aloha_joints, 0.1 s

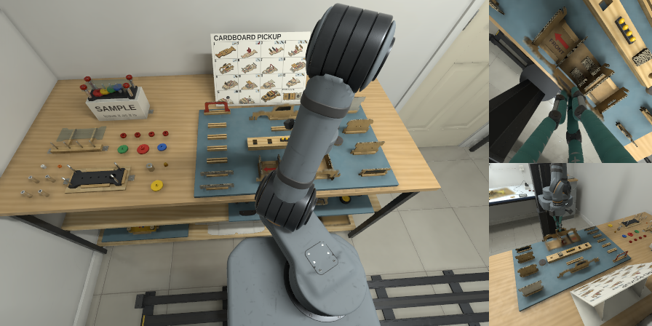R joints -26 58 14 139 -8 31 50, 404 -60 114, 0 0 -100, 100 0 0, 9. Torso joints 774. Base. Camera 10 163 775, 54 -3 -84, -6 -100 0
[-0.446, 1.006, 0.243, 2.431, -0.143, 0.546, 0.872, 0.07, 0.774, 0.000, 0.000, 0.000]

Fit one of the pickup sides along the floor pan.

[-0.472, 1.041, 0.268, 2.426, -0.139, 0.523, 0.871, 0.06, 0.774, 0.000, 0.000, 0.000]
